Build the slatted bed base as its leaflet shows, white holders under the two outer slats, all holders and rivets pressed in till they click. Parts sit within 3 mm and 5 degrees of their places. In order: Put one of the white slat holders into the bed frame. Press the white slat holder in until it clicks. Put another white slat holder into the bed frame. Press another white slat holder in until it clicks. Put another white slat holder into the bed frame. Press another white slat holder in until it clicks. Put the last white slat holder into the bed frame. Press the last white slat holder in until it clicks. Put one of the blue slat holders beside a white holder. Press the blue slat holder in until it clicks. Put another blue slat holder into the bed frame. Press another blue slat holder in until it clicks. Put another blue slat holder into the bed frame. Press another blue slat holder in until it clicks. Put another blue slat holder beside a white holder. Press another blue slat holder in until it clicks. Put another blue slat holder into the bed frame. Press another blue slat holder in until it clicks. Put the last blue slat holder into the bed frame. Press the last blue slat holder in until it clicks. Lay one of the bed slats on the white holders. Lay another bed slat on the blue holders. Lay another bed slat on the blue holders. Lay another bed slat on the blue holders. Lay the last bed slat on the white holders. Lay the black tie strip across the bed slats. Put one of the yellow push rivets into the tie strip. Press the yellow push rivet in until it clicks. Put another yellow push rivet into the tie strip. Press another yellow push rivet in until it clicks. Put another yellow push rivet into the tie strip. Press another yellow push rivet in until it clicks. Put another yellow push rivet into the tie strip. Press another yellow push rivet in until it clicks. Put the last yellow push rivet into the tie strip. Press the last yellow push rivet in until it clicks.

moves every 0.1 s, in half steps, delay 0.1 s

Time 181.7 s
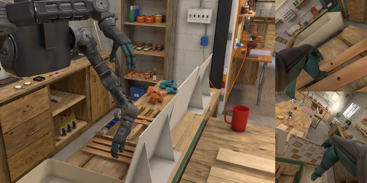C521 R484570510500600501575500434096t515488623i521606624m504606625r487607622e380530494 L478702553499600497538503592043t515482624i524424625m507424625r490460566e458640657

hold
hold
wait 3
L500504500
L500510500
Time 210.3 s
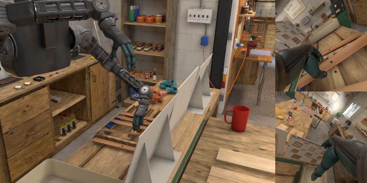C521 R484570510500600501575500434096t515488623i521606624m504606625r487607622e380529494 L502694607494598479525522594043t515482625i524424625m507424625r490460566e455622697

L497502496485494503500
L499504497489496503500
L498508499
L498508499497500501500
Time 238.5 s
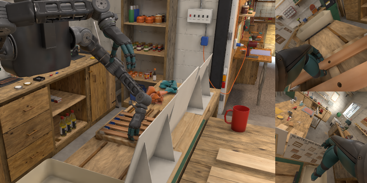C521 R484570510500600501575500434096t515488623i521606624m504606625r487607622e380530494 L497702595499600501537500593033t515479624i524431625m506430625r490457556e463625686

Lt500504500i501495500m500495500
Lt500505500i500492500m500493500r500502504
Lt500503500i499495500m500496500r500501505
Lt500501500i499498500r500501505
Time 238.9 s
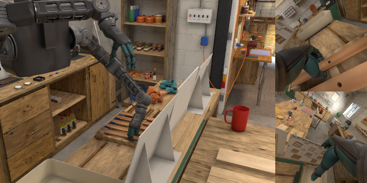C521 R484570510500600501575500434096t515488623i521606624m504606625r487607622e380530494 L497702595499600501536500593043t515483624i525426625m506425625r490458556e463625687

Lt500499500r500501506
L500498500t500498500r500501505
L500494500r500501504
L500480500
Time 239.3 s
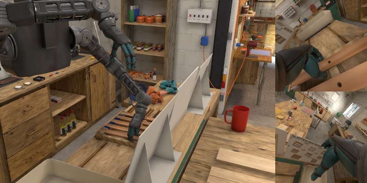C521 R484570510500600501575500434096t515488623i521606624m504606625r487607622e380530494 L497702595499600501536500593045t515484624i524424625m506423625r490459564e463625687

L497466496t500496500i500503500m500504500
L495460488t500492499i499504500m500504499
L489466474t500497500i500503500m500503500
L479480454t501488498i499506499m500506498r500500499
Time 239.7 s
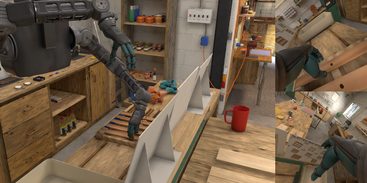C521 R484570510500600501575500434096t515488623i521606624m504606625r487607622e380530494 L497696594499600501536499593039t515480624i524426625m506426625r490460566e465623688

L471492436t500502500i500500501m500500501r500500501
L462498415497502501500i500499500m500499500
L457500403r500500501
L454500397498502499500i500499500m500499500
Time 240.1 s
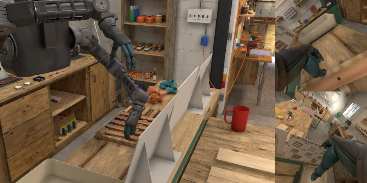C521 R484570510500600501575500434096t515488623i521606624m504606625r487607622e380530494 L491693582499600501537500593034t515477624i524428626m506428625r490460566e465627681

L453498394498502499500
L453498394497502501500
L453500394497502501500
L453500394496502498500
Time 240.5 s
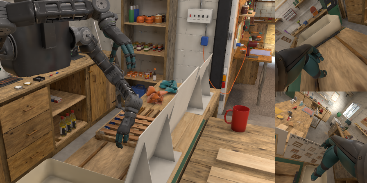C521 R484570510500600501575500434096t515488623i521606624m504606625r487607622e380530494 L482693560498600500538501592037t515479624i524427626m506427625r490460567e465635665

L455500395496502498500
L454500397
L454500397497502501500
L457500403
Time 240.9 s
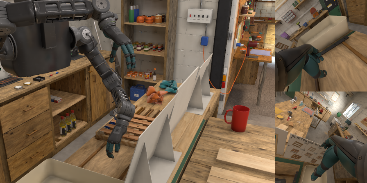C521 R484570510500600501575500434096t515488623i521606624m504606625r487607622e380530494 L472693538499600498539502592037t515479624i524427626m506427625r490460567e462639647

L462500415498502499500
L469504433498502499500
L476512448
L486528467
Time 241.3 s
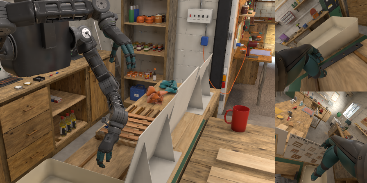C521 R484570510500600501575500434096t515488623i521606624m504606625r487607622e380530494 L464694520499600497541503591037t515479624i524427626m506427625r490460567e459639630

L492538482
L497538494
L499528497
L500516500
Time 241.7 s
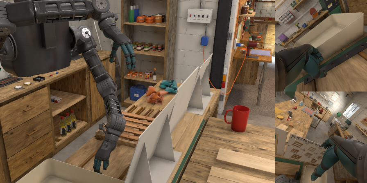C521 R484570510500600501575500434096t515488623i521606624m504606625r487607622e380530494 L462700515499600497541503591037t515479624i524427626m506427625r490460567e457639624

hold
hold
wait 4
L500512500
L502524501
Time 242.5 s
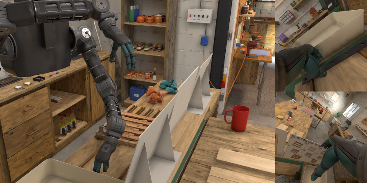C521 R484570510500600501575500434096t515488623i521606624m504606625r487607622e380530494 L462702515499600497541504591037t515479624i524427626m506427625r490460567e456639624

L500528500
L500522500
L500512500
hold
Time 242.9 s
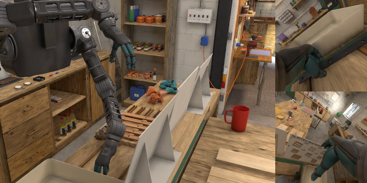C521 R484570510500600501575500434096t515488623i521606624m504606625r487607622e380530494 L462707515499600497541504591037t515479624i524427626m506427625r490460567e455639623

hold
Lt500496500i500505500m500505500
hold
Lt500496500i500506500m500505500
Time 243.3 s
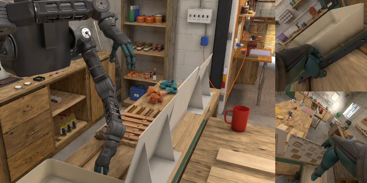C521 R484570510500600501575500434096t515488623i521606624m504606625r487607622e380530494 L462708515499600497541504591033t515478624i524430626m506430625r490460567e455640622

Lt500497500i500506500m500505500
Lt500497500i500506500m500505500
Lt500497500i500506500m500505500
Lt500497500i500506500m500505500
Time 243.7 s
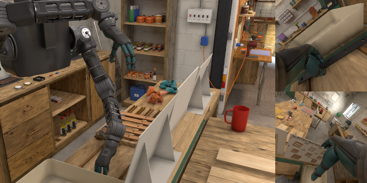C521 R484570510500600501575500434096t515488623i521606624m504606625r487607622e380530494 L462708515499600497541504591023t515474624i524436626m506436625r490460567e455640622

Lt500501500i500501499m500505500
Lt500496499i500503499m500501499r500500499
Lt501487497i499506498m500503498r500500497
Lt502479494i498509497m499506496
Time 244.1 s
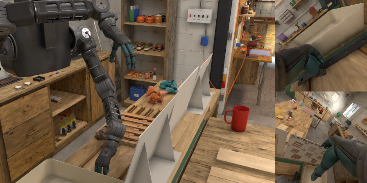C521 R484570510500600501575500434096t515488623i521606624m504606625r487607622e380530494 L462708515499600497541504591021t515475624i524439625m506438625r490460566e455640623

Lt502479494i498510496m499508496r500500497
Li498511496m499509496r500500497
Lr500500497
Lr500500497
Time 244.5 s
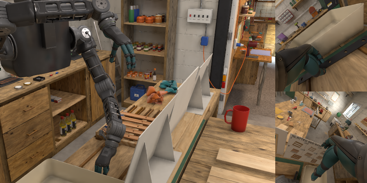C521 R484570510500600501575500434096t515488623i521606624m504606625r487607622e380530494 L462708515499600497541504591019t515473624i523439625m506439625r490460562e455640623

Lr500500497
hold
L500496500m500508497r500499497
L500480500
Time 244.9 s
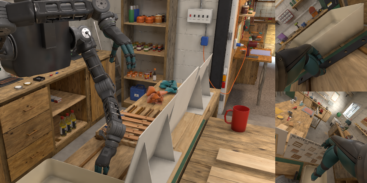C521 R484570510500600501575500434096t515488623i521606624m504606625r487607622e380530494 L462708515499600497541504591019t515473624i523439625m506439625r490460559e455640623

L502464501
L504452509r500499499
L507450520
L514458537
